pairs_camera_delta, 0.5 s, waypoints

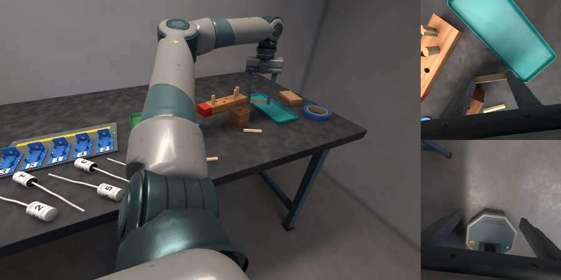R 417 151 271, 0 80 60, 31 57 -76, 128. L 202 -167 794, 1 80 59, 97 14 -20, 69. Camera 1271, 0 -80 -60

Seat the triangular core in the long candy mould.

R: position x=+0 y=+0 z=+0 rotation rx=+0.1 ry=+0.0 rz=-0.1 | L: position x=-99 y=-36 z=+47 rotation rx=+0.5 ry=+4.2 rz=+3.7 grip=-10
